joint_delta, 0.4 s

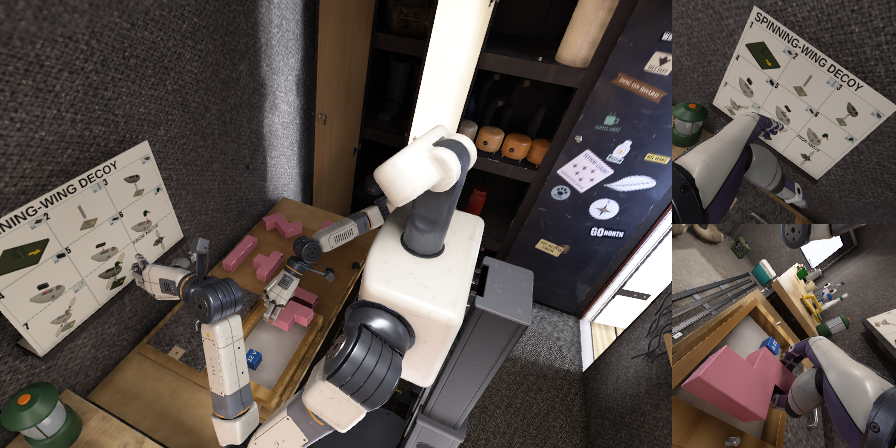R joints 31 47 -65 112 71 -36 -49, 417 -56 871, 25 21 -95, -2 98 21, 36, tips 15 19 124, 23 71 125, 6 71 125, -10 42 56, -22 42 51. L joints 26 21 -14 135 13 -79 96, 560 136 1221, 60 -72 -36, -77 -64 -3, 96, tips 15 12 123, 21 -106 124, 4 -106 125, -13 -107 122, -28 -104 102. Torso joints 791. Base. Camera 16 535 1841, 27 -71 -65, -91 -41 7

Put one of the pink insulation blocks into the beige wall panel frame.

R494493493481513511473485t502517497i499492498m500492498r500500500l501499500 L500500500500500500500500 B500500500
